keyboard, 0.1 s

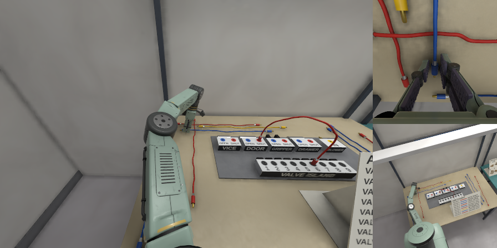R 0 493 662, -20 98 0, -1 0 -100, 22. Base. Camera 515, 0 57 82, 100 0 0

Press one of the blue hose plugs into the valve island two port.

> x22
